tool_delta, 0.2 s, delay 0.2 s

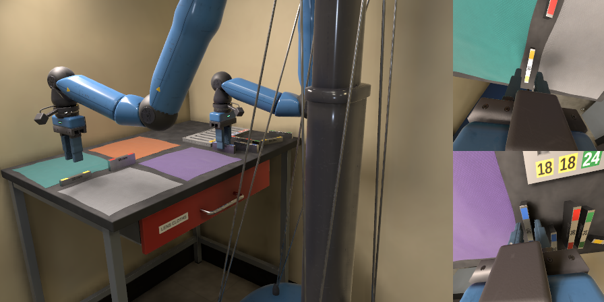R -20 383 1339, 0 100 0, 62 0 78, 26. L -461 333 1081, 0 100 0, 80 0 -60, 30. Base. Camera 1210, -1 29 96, 100 3 0

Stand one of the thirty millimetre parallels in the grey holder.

R500500500500500500474 L500500500
